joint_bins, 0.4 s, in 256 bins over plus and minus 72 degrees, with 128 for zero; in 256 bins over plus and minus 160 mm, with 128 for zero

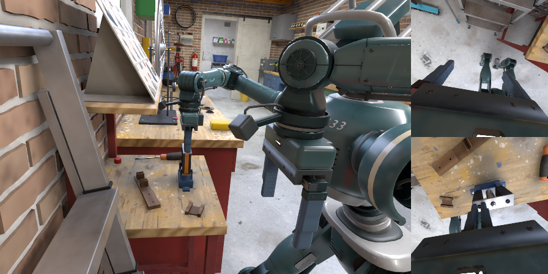R joints 115 49 -105 109 -73 90 -123, 426 -209 143, 0 0 -100, 1 -100 0, 8. L joints -11 126 35 123 -50 86 -133, 320 266 227, 0 0 -100, 0 -100 0, 110. Torso joints 303. Base. Camera 491 575 444, -15 -94 -32, -99 13 6

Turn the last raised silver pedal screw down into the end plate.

134 127 121 128 131 125 216 0 128 128 128 128 128 128 128 255 126 128 128 128
